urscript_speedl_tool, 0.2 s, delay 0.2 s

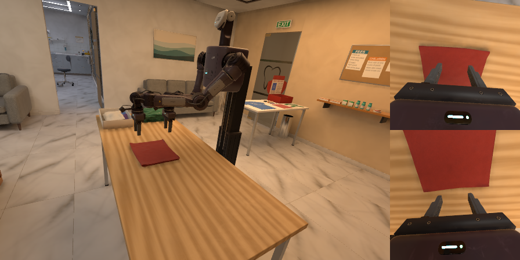R -133 460 1159, 0 100 0, -50 0 87, 62. L -305 459 1061, 0 100 0, -50 0 87, 62. Base. Camera 1423, 4 36 93, 99 -11 0

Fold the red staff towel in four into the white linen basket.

speedl(in_tool([-0.001, 0.000, 0.091, 0.00, 0.00, 0.00]), a=5) # right
rq_move(112) # right
speedl(in_tool([0.001, 0.002, 0.095, 0.00, 0.00, 0.00]), a=5) # left
rq_move(111) # left
set_base([0.000, 0.000, 0.00])
